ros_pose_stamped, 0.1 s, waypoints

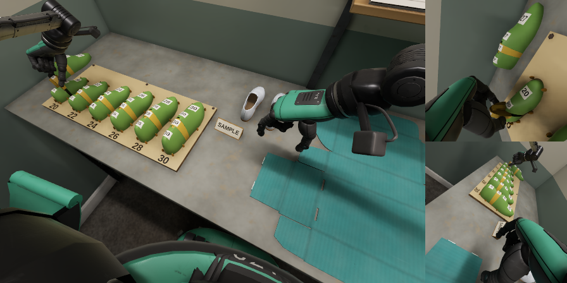R 380 -22 109, -1 0 -100, 17 99 0, 47, tips 15 4 124, 15 89 126, 6 44 74, -10 40 66, -21 39 59. L 416 701 59, -51 8 -85, -16 -99 0, 13, tips 15 -27 124, 15 -66 125, 7 -45 62, -10 -42 56, -22 -42 51. Base. Head 20 51. Camera 125 26 464, 48 22 -85, 34 -94 -4
right_pose: {position: {x: 0.3795, y: -0.0216, z: 0.1088}, orientation: {x: -0.084, y: -0.996, z: 0.002, w: 0.004}}
right_gripper: {position: 0.0475}
right_thumb: {thumb_x: 0.0149, thumb_y: 0.0040, thumb_z: 0.1242}
right_index: {index_x: 0.0151, index_y: 0.0894, index_z: 0.1256}
right_middle: {middle_x: 0.0063, middle_y: 0.0436, middle_z: 0.0743}
right_ring: {ring_x: -0.0100, ring_y: 0.0400, ring_z: 0.0659}
right_little: {little_x: -0.0215, little_y: 0.0391, little_z: 0.0594}
left_pose: {position: {x: 0.4158, y: 0.7015, z: 0.0589}, orientation: {x: -0.960, y: 0.076, z: 0.270, w: 0.022}}
left_gripper: {position: 0.0131}
left_thumb: {thumb_x: 0.0149, thumb_y: -0.0272, thumb_z: 0.1242}
left_index: {index_x: 0.0149, index_y: -0.0657, index_z: 0.1252}
left_middle: {middle_x: 0.0068, middle_y: -0.0447, middle_z: 0.0624}
left_ring: {ring_x: -0.0099, ring_y: -0.0424, ring_z: 0.0559}
left_little: {little_x: -0.0221, little_y: -0.0417, little_z: 0.0507}
base: {forward: 0.0000, left: 0.0000, turn_left: 0.000}
head: {pan: 0.351, tilt: 0.893}

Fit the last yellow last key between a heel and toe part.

right_pose: {position: {x: 0.3791, y: -0.0210, z: 0.1089}, orientation: {x: -0.084, y: -0.996, z: 0.002, w: 0.004}}
right_gripper: {position: 0.0474}
right_thumb: {thumb_x: 0.0149, thumb_y: 0.0041, thumb_z: 0.1242}
right_index: {index_x: 0.0152, index_y: 0.0896, index_z: 0.1256}
right_middle: {middle_x: 0.0063, middle_y: 0.0436, middle_z: 0.0734}
right_ring: {ring_x: -0.0100, ring_y: 0.0400, ring_z: 0.0660}
right_little: {little_x: -0.0209, little_y: 0.0390, little_z: 0.0589}
left_pose: {position: {x: 0.4153, y: 0.7012, z: 0.0510}, orientation: {x: -0.961, y: 0.071, z: 0.265, w: 0.023}}
left_gripper: {position: 0.0000}
left_thumb: {thumb_x: 0.0168, thumb_y: -0.0452, thumb_z: 0.1192}
left_index: {index_x: 0.0174, index_y: -0.0485, index_z: 0.1200}
left_middle: {middle_x: 0.0069, middle_y: -0.0447, middle_z: 0.0623}
left_ring: {ring_x: -0.0100, ring_y: -0.0426, ring_z: 0.0558}
left_little: {little_x: -0.0217, little_y: -0.0417, little_z: 0.0506}
base: {forward: 0.0002, left: -0.0004, turn_left: 0.000}
head: {pan: 0.351, tilt: 0.891}
